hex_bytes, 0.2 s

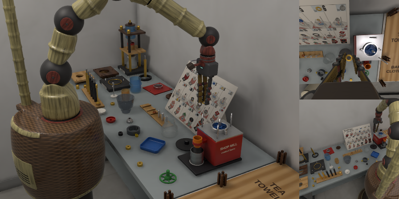R 229 664 1389, -1 100 0, 45 1 -90, 23. Camera 907, -1 43 90, 100 2 0

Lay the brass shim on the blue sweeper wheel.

831A477EA800800800E35
